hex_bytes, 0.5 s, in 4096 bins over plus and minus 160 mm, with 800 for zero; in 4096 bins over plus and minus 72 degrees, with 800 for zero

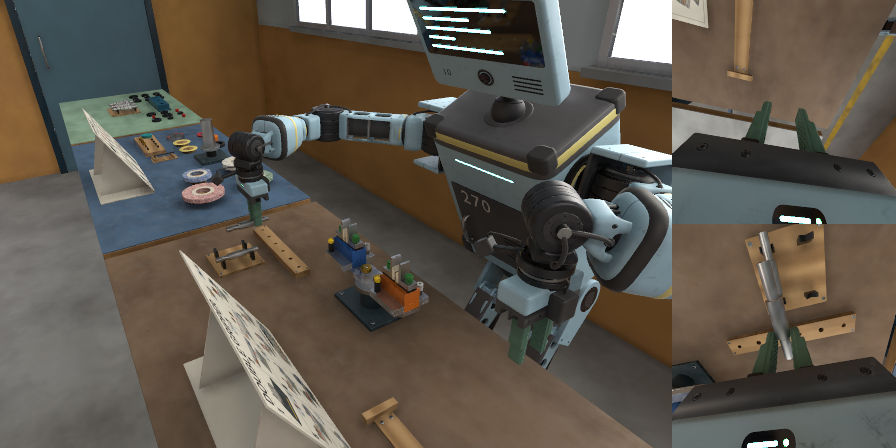R -238 576 1134, 0 100 1, -51 -1 86, 19. L 255 472 503, -1 100 -1, 86 1 51, 35. Base. Camera 701, -2 47 88, 100 3 0

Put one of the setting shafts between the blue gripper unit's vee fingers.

5063AC5DA800800800FFF800800800800800800AF4800800800
